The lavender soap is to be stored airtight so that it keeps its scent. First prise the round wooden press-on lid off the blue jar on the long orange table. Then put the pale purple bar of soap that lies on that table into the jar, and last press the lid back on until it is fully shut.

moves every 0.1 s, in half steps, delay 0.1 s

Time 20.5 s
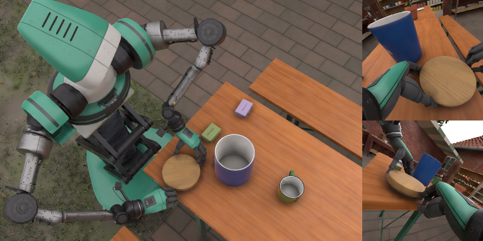C561 R456857363546584530580447527009t515537624i523567628m504556625r488557622l472559609e347784331 L473855402485592464408500538093t522505625i522401626m504394625r488393622l472396602e501763481

R492462484i500500501 L532448534510502494500t501494501i500506501
R494468488i499493499 L545450545516502490500t493505499i499497500m500504500r500505500l500503502
R496478494i498488497 L559460553524504486500t491511498i498493499m500510500r500510500l500507504e479444562
R498488496i498489497 L569470559528506484500t492510498i499493498m500512500r500512500l500509504
L577478563532506482500t496498500i499498499m500500501r500504500l500504502
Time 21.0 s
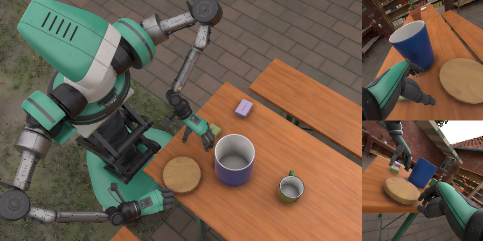C561 R454850360546584530580447527006t515537624i522561627m504556625r488557622l472559609e344778331 L484844413492597477409502541087t518504626i521403627m504401625r488401622l472401605e498752496

L579484567534506482500t499468501i499514502m500503501r500501500
Ri500499500 L581490567534506482500t499499499i500501499m500504499r500503500l500502501
L581494565534506482500t499506498i500499499m500503499l501502501
L581498565534506480500t499512498i500495498m500503500e484476514
L581500567534506480500t500502499i500502499m500501500l500501500e484474506
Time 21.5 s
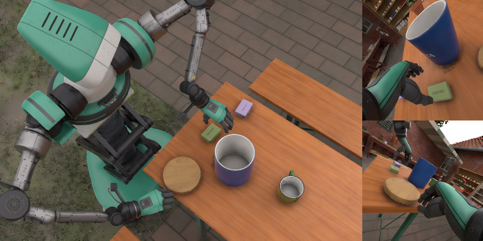C561 R454850359546584530580447527004t515537624i521556626m504556625r488557622l472559609e344778331 L505841431506600506411502546079t515499625i521405626m504406625r488407622l472405607e492744508

L581502567534506480500i500502500m500501500
L577504563532504482500t501475499i500512501m500508499
R500498500 L567504557530504482500t500501500i500501500m500501500
L555506547524504486500t500505499m500499500
L540504532516504490500
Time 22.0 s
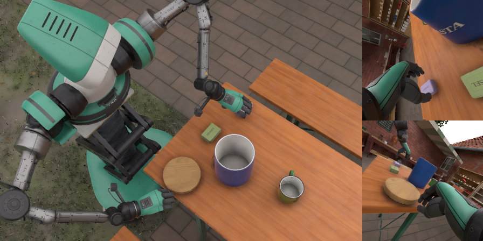C561 R454850359546584530580447527004t515537624i521556626m504556625r488557622l472559609e344778331 L524842448522592532414502551065t515491625i521411626m504411625r488407622l472406607e489740509

L524502520510502494500m500498500
hold
L502500502
hold
hold
L502504502500502500500
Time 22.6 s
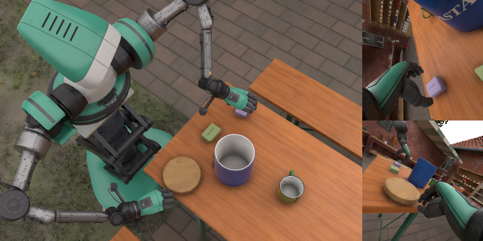C561 R454850359546584530580447527004t515537624i521556626m504556625r488557622l472559609e344778331 L529843452525589538415502553076t515498624i521408625m504408625r488407622l472406607e489739508

L504512506e502502496
L506522512500502500500
L508528514500502500500
L508534514500502500500
L508536512
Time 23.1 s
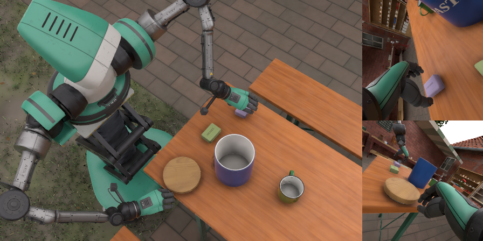C561 R454850359546584530580447527004t515537624i521556626m504556625r488557622l472559609e344778331 L530847454526589538416502554076t515498624i521408625m504408625r488407622l472406607e490741508

L508534510500502500500
L506530508
L504526506
L502522506
L502514504
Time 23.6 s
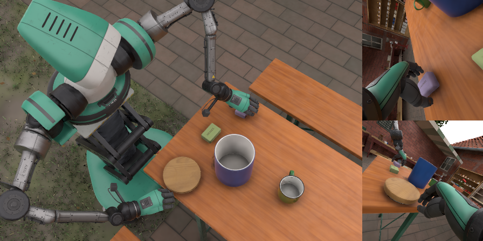C561 R454850359546584530580447527004t515537624i521556626m504556625r488557622l472559609e344778331 L532856456526589538416501555076t515498624i521408625m504408625r488407622l472406607e493747508

L502510502
hold
hold
hold
Lt500493500i500505500m500505500r500505500l500512502
L500500502
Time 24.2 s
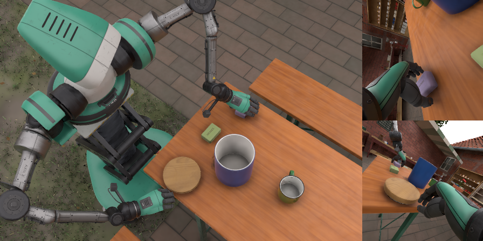C561 R454850359546584530580447527004t515537624i521556626m504556625r488557622l472559609e344778331 L532857457526589537416501555076t515498624i521408625m504408625r488407622l472406607e494749507

Lt500494500i500505500m500505500r500505500
Lt500494500i500505500m500505500r500505500l501507500
Lt500495500i500505500m500505500r500505500l501506500
Lt500495500i500505500m500505500r500505500l500506500
Lt500496500i500505500m500505500r500505500l500506500
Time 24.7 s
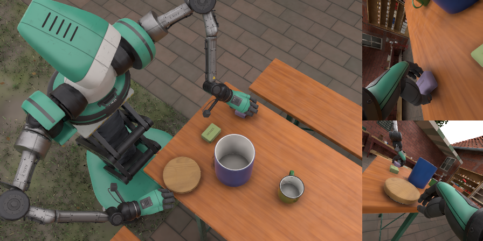C561 R454850359546584530580447527004t515537624i521556626m504556625r488557622l472559609e344778331 L532857457526589537416501555058t515489624i521416625m504416625r488415622l473422609e494749508

Lt500496500i500505500m500505500r500505500l500506500
Lt500496500i500505500m500505500r500505500l500505500
Lt500496500i500505500m500505500r500505500l500505500
Lt500501500i500501500m499500500r500505500l500502500
Lt500493500i500503500m500501500r500504500l500495500
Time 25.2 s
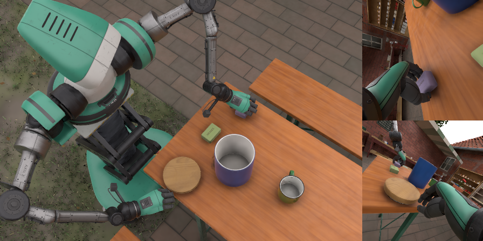C561 R454850359546584530580447527004t515537624i521556626m504556625r488557622l472559609e344778331 L532857457526589537416501555047t515485624i521423626m504423626r488424622l472431609e494749508

Lt501486498i500505499m500502499r500501500
Lt501481497i500508499m500504499r500502500
Lm500504499
Lt500482497i500511498m500506499r500503499l500502500
Ll500502500
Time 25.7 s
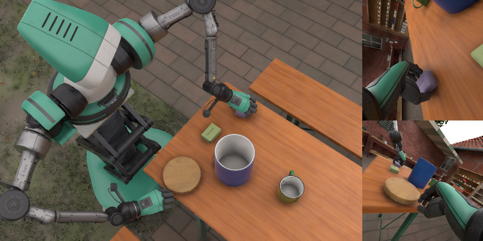C561 R454850359546584530580447527004t515537624i521556626m504556625r488557622l472559609e344778331 L532857457526589538416501555045t516483624i521423626m504423625r487424622l472425609e494749508

hold
hold
L498492500e498494498
L498482500e494486502
L500464498498502500500e484472514
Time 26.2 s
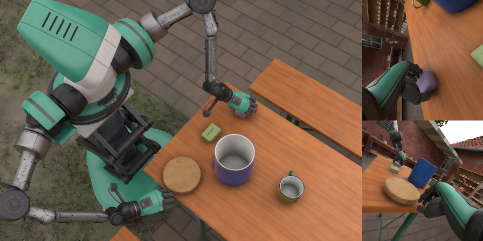C561 R454849359546584530580447527004t515537624i521556626m504556625r488557622l472559609e344778331 L532857457526589538416501555045t515483624i521423625m504423625r487425621l472427609e494748508

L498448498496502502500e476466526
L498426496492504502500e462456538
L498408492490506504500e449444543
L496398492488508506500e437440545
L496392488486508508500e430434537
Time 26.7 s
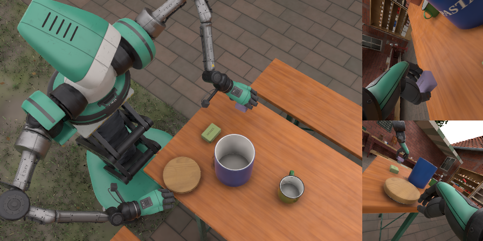C561 R454850359546584530580447527004t515537624i521556626m504556625r488557622l472559609e344778331 L532840455526592531419503558045t515483624i521423625m504423625r487426621l472427609e486739515

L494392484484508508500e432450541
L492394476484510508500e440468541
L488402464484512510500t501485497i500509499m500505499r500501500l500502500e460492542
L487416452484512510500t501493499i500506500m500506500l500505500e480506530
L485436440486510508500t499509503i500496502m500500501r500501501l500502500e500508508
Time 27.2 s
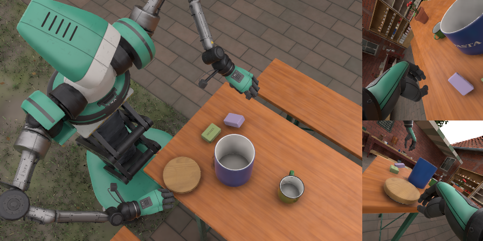C561 R454849359546584530580447527004t515537624i521556626m504556625r488557622l472559609e344778331 L529814448521597516424506565017t516465621i521435624m504430624r488427621l472428609e471728525

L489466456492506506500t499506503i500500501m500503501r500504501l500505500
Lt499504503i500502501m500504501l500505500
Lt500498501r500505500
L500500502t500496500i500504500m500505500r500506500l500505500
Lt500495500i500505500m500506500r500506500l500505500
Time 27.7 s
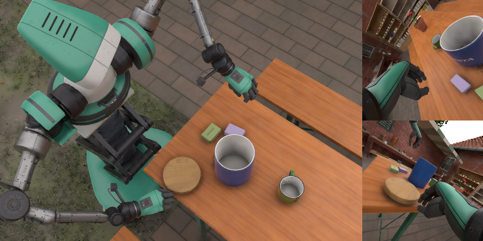C561 R454850359546584530580447527004t515537624i521556626m504556625r488557622l472559609e344778331 L528808441518598510426507567018t515469625i521437625m504435626r488432622l472436609e471729526

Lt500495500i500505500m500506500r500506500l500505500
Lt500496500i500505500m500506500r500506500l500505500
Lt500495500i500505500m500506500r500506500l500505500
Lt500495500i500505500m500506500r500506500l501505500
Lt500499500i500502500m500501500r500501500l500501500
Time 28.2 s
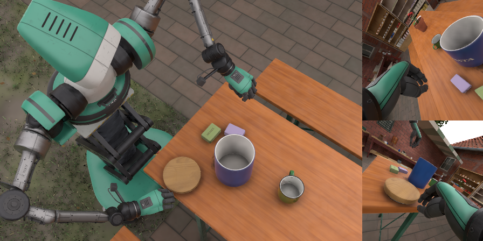C561 R454850359546584530580447527004t515537624i521556626m504556625r488557622l472559609e344778331 L528808441518598510426507567002t515462625i521444626m504445626r488442622l472444609e471729526

L498502500500504500500t500509500i500492500m500491500r500493500l500493500
L496506500500508498500t500515500i500485500m500485500r500490499l500488500
L494512500502514496500t500518500i500481500m500483500r500486500l500484500
L494518502502522496500t500518500i500482500m500482500r500484500l500481500
L490526502502528494500t500518500i500482500m500482500r500481500l499479500
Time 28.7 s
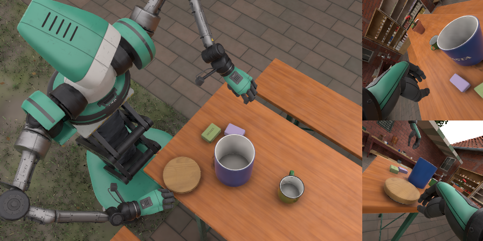C561 R454850359546584530580447527004t515537624i521556626m504556625r488557622l472559609e344778331 L527809441521597509431508572032t515476625i521429626m504430626r487431622l472430609e471730527

L488532502502534492500t500518500i500483500m500482500r500480500l500483499
L488534502502538492500t500514500i500487500m500487500r500485500l501489499
L488534500502538492500
L488534500502538492500l501497499
L488534500502538492500l500497499
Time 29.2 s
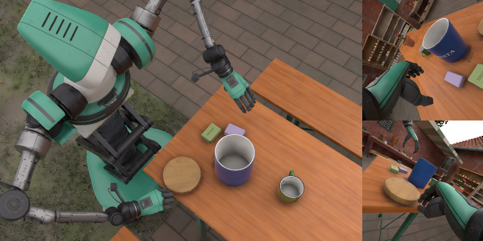C561 R454850359546584530580447527004t515537624i521556626m504556625r488557622l472559609e344778331 L524818441529596504457510590075t515498625i521408626m504408626r487407622l472408608e472735531

L488534500502538492500
L488534500502538494500
L488534498504536494500
L488534496504536492500
L488534494502538492500
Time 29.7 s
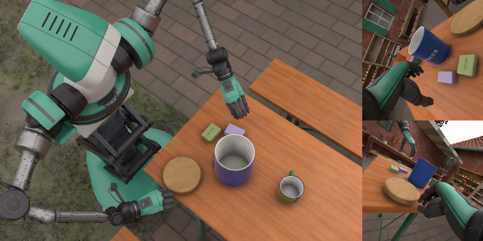C561 R454849359546584530580447527004t515537624i521556626m504556625r488557622l472559609e344778331 L521826440535593495490509599076t515499625i521408626m504408626r487407622l472405607e473732527

L486534494502538492500
L486534490502538492500
L486534488502538492500
L486534488502538492500
L484534486502538492500e528516472
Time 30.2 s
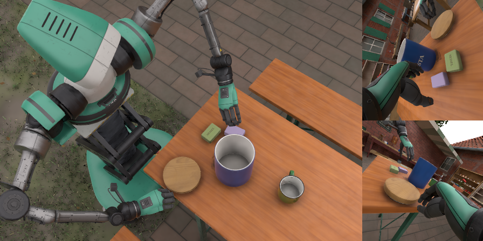C561 R454850359546584530580447527004t515537624i521556626m504556625r488557622l472559609e344778331 L518836437539591484528506596076t515499625i521408626m504408626r487407622l472405607e479728513

L486532486502534494500e526520482
L488528488502530494500e522520484
L492520492502524496500e516512484
L494512494502516496500e510506486
L496506496500508498500
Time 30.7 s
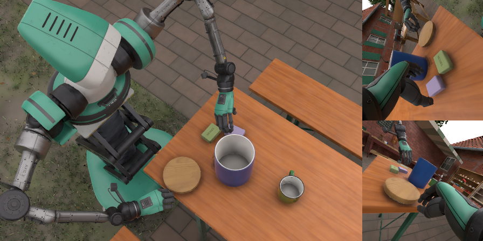C561 R454850359546584530580447527004t515537624i521556626m504556625r488557622l472559609e344778331 L515842434538589476549502587076t515499625i521408626m504408626r487407622l472405607e484732509

hold
hold
L504504498
L506512496
L510522494500502500500
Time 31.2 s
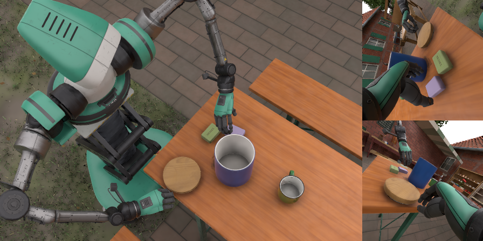C561 R454849359546584530580447527004t515537624i521556626m504556625r488557622l472559609e344778331 L515844434538589475551502586076t515499625i521408626m504408626r487407622l472405607e485733508

L514528490
L516534490
L514536490
L510534492
L508530494
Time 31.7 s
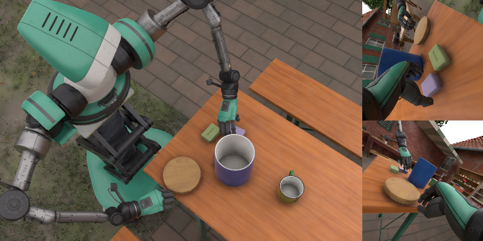C561 R454850359546584530580447527004t515537624i521556626m504556625r488557622l472559609e344778331 L519852431538589475552502586076t515499625i521408626m504408626r487407622l472405607e490740506

L506526496
L504522496500502500500
L502516498
L502508498
L500504500
